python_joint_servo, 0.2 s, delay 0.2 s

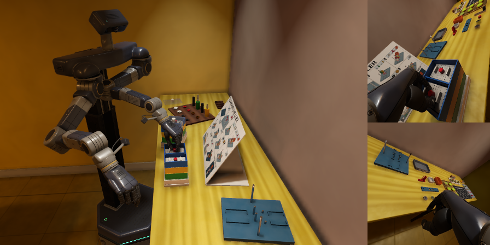R joints 74 64 -61 71 59 -64 -6, 548 -537 173, 8 -1 -100, 98 -16 8, 12, tips 15 28 124, 15 66 125, 6 43 74, -10 40 66, -22 39 60. L joints -90 79 96 84 -74 -39 -6, 494 -137 137, 12 -4 -99, -98 15 -12, 9, tips 15 -30 124, 16 -62 126, 7 -45 62, -10 -43 56, -22 -42 51. Torso joints 656. Base. Camera 998 -1000 795, -41 79 -46, 89 45 -2
right.servo_j([1.297, 1.122, -1.062, 1.245, 1.031, -1.126, -0.105])
right.gripper.move(0.012)
right.move_thumb(0.015, 0.028, 0.124)
right.move_index(0.015, 0.066, 0.125)
right.move_middle(0.006, 0.043, 0.074)
right.move_ring(-0.010, 0.040, 0.066)
right.move_little(-0.022, 0.039, 0.060)
left.servo_j([-1.573, 1.377, 1.668, 1.457, -1.290, -0.689, -0.104])
left.gripper.move(0.009)
left.move_thumb(0.015, -0.030, 0.124)
left.move_index(0.016, -0.062, 0.126)
left.move_middle(0.007, -0.045, 0.062)
left.move_ring(-0.010, -0.043, 0.056)
left.move_little(-0.022, -0.042, 0.051)
torso.move(0.656)
base.move(0.000, 0.000, 0.000)

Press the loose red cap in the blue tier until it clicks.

right.servo_j([1.296, 1.123, -1.061, 1.244, 1.032, -1.125, -0.105])
right.move_thumb(0.015, 0.027, 0.125)
right.move_index(0.015, 0.065, 0.125)
right.move_middle(0.006, 0.043, 0.075)
right.move_ring(-0.010, 0.041, 0.065)
right.move_little(-0.021, 0.039, 0.060)
left.servo_j([-1.510, 1.413, 1.623, 1.391, -1.367, -0.756, -0.073])
left.gripper.move(0.012)
left.move_thumb(0.015, -0.027, 0.124)
left.move_index(0.015, -0.066, 0.125)
left.move_middle(0.007, -0.042, 0.070)
left.move_ring(-0.010, -0.041, 0.060)
left.move_little(-0.022, -0.040, 0.055)
